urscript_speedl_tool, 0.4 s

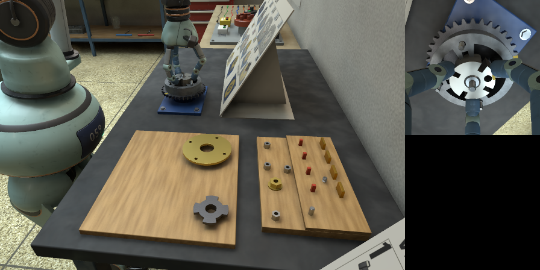R -64 307 745, 1 100 -1, -99 1 12, 45, tips 0 -30 146, 27 15 146, -27 16 146. Base. Camera 1246, -2 57 82, 100 3 0

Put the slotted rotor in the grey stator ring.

speedl(in_tool([0.000, 0.000, -0.001, 0.00, 0.00, 0.02]), a=5)
rq_move(161)
set_thumb([0.000, -0.045, 0.013])
set_index([0.054, 0.032, 0.020])
set_middle([-0.054, 0.030, 0.019])
set_base([0.000, 0.000, 0.000])
